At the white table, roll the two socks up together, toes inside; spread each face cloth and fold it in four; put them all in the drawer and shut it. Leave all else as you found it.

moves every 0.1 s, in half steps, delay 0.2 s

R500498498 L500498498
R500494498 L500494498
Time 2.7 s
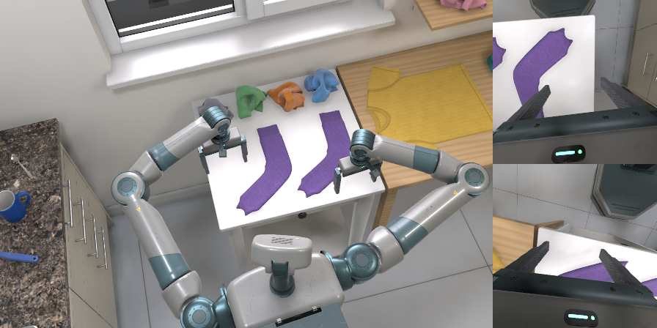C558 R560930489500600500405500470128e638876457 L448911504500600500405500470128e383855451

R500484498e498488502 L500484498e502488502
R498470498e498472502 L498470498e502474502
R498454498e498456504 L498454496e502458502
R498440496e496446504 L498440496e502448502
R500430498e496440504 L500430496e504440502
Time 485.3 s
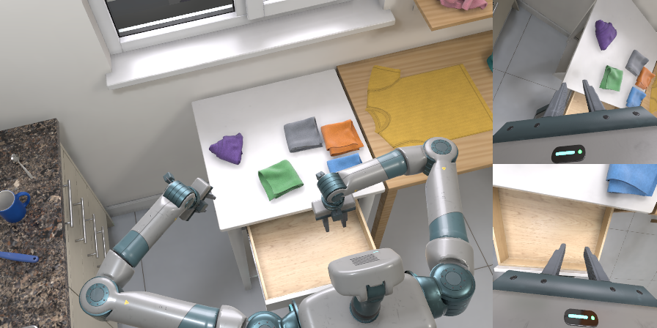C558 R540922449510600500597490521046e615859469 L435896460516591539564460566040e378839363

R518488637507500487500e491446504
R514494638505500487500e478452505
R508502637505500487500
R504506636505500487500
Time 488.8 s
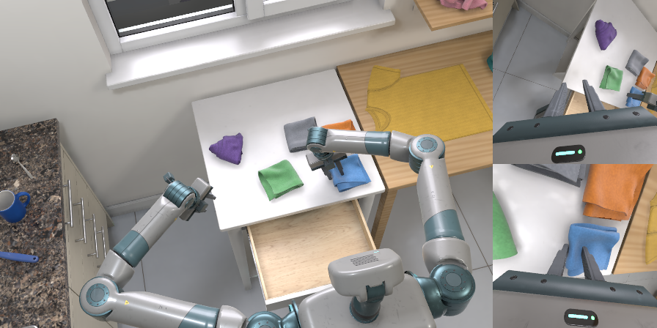C558 R546936504527596506594472520029e606856471 L435896460517591539564460566040e378840363

hold
R500500498500500502494
hold
R502502498500500502494
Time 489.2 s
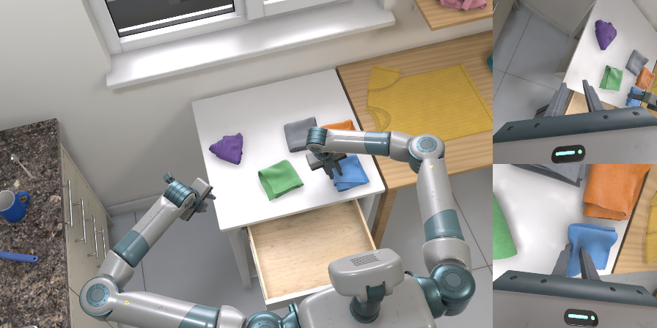C558 R545936504528596506594472520019e606856471 L435896460516591539564460566040e378840363

hold
R502502498500500500494
hold
hold
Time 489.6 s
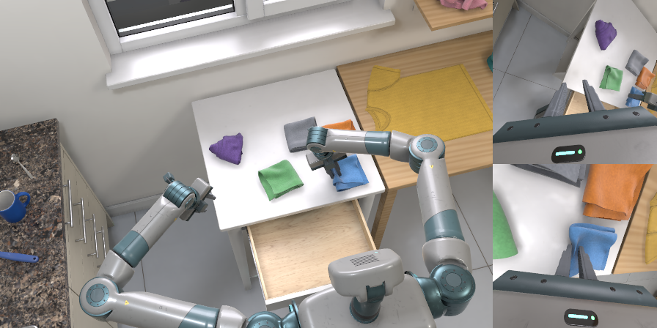C558 R545936504527596506594472520015e606856471 L435896460516591539564460566040e378840363

R502502498
R502502498500500500495
hold
R502502498500500500504
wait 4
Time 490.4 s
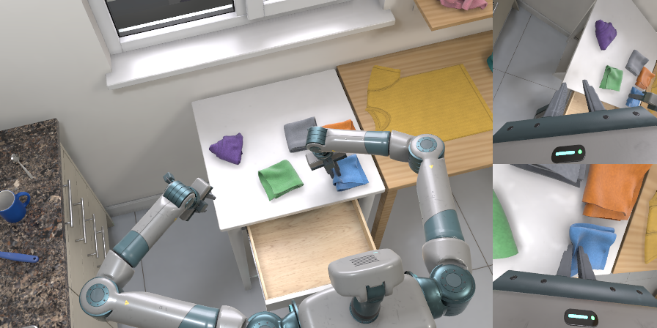C558 R545935504528596506594472520013e606856471 L435896460516591539564460566040e378840363

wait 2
R504498499
R504492499
R508480500500500502504
R511468498
R513452497500500502504
R515436495
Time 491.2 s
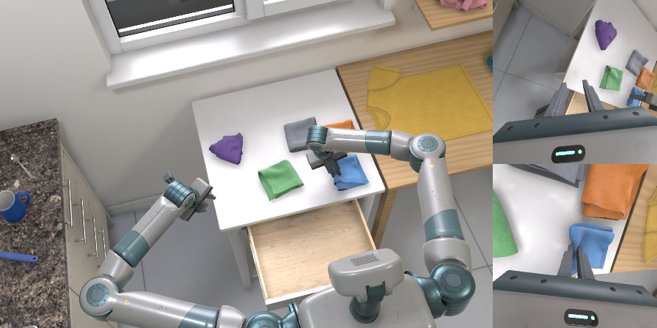C558 R546934504527596506594472520010e606855471 L435896460517591539564460566040e378840363

R516428491500500500504
R517424489
R520426484
R521428480
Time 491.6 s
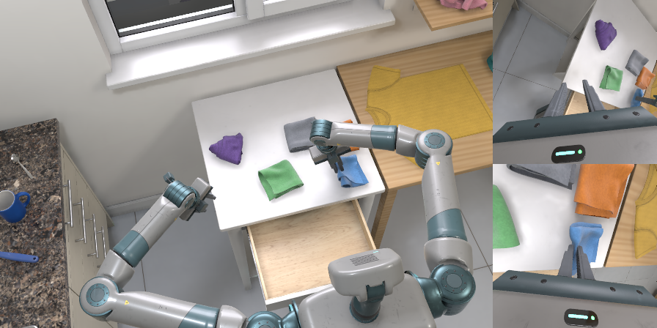C558 R548924503526596506594473521010e610850471 L435896460517591539564460566040e378840362

R521430472e517456498
R521434464e517444496
R517444453e520442494
R513454441e518452494
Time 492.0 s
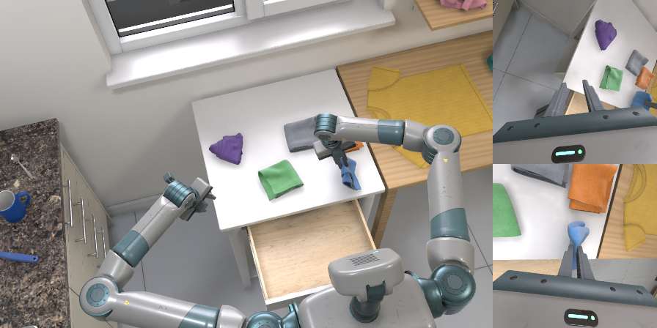C558 R551913500526596506594473521010e614844470 L435896460517591539564460566040e378840362

R507464434e513466495
R504472429e505464495
R500480426e501458494
R499486424e497462495
